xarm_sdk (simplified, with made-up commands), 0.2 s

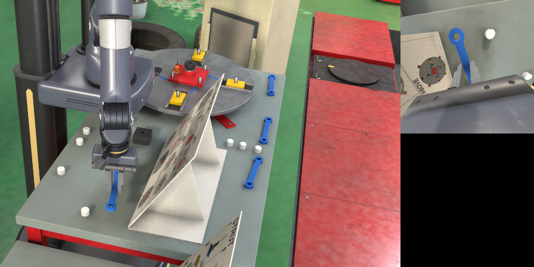R 200 -372 59, 0 0 -100, -99 -16 0, 15. Base. Camera 546 -1459 1011, -11 82 -56, 98 19 9
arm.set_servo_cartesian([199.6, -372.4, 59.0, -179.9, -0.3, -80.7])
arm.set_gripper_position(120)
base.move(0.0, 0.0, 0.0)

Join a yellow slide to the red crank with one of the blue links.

arm.set_servo_cartesian([206.7, -357.2, 79.1, -179.9, -0.4, -80.7])
arm.set_gripper_position(3)
base.move(0.1, 0.0, 0.0)
